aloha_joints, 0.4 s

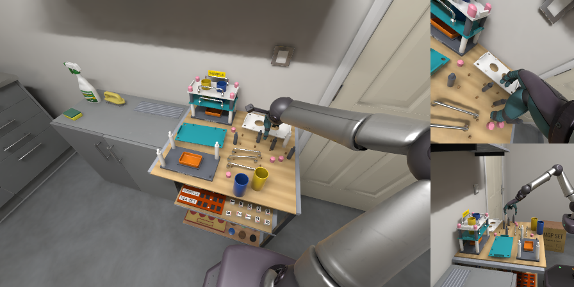R joints 30 35 59 98 110 -40 -118, 608 112 989, 3 0 -100, 100 0 3, 73, tips 15 3 125, 24 91 126, 6 90 125, -10 40 66, -21 39 60. Torso joints 634. Base. Camera 18 176 1517, 64 19 -75, 28 -96 0
[0.528, 0.616, 1.032, 1.708, 1.917, -0.695, -2.057, 0.76, 0.015, 0.003, 0.125, 0.024, 0.091, 0.126, 0.006, 0.090, 0.125, -0.010, 0.040, 0.066, -0.021, 0.039, 0.060, 0.634, 0.000, 0.000, 0.000]

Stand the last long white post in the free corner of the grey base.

[0.702, 0.765, 1.058, 1.552, 1.968, -0.667, -2.370, 0.76, 0.015, 0.003, 0.125, 0.024, 0.091, 0.126, 0.006, 0.091, 0.125, -0.010, 0.040, 0.066, -0.021, 0.039, 0.060, 0.634, 0.000, 0.000, 0.000]
